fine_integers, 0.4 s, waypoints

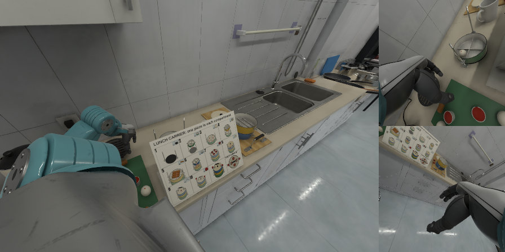R 462 -384 323, 0 0 -100, 57 82 0, 78, tips 15 0 124, 24 93 126, 6 93 126. L 175 536 175, -6 -11 -99, -62 -77 13, 37, tips 15 -11 124, 15 -83 125, 7 -44 74. Base. Head 49 40. Camera 102 64 628, 50 58 -64, 75 -66 0
46245,-38425,32339,-9395,-29949,5,7798,1531,-3,12446,2385,9278,12582,624,9312,12555,17502,53622,17549,28431,-10016,-291,3742,1484,-1077,12405,1480,-8282,12534,655,-4356,7424,0,0,0,8513,6989

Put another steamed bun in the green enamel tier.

46256,-38422,32364,-9393,-29950,18,7818,1550,3,12473,2381,9301,12579,620,9366,12555,4890,57222,9647,27866,-10121,1459,3738,1496,-1053,12404,1482,-8304,12535,657,-4359,7395,2,-16,0,8503,6989
